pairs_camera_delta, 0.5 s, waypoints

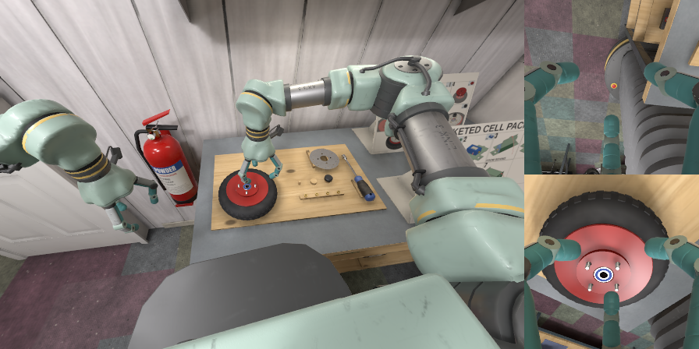R -12 -5 584, 0 65 76, 28 73 -62, 68, tips 0 -40 142, 37 21 144, -37 21 144. L -315 90 457, 0 64 76, 70 -54 46, 70, tips 0 43 147, 37 -21 147, -37 -21 147. Base. Head -13 49. Camera 555, 0 -65 -76

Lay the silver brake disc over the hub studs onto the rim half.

R: position x=+186 y=-83 z=+71 rotation rx=-0.3 ry=-1.3 rz=-2.1 grip=+59 thumb thumb_x=+0 thumb_y=-32 thumb_z=+4 index index_x=+25 index_y=+14 index_z=+3 middle middle_x=-25 middle_y=+15 middle_z=+3 | L: position x=+1 y=+0 z=+0 grip=+1 index index_x=+0 index_y=+0 index_z=+0 middle middle_x=+0 middle_y=+0 middle_z=+0 | base forward=+0 left=+0 turn_left=+0.0
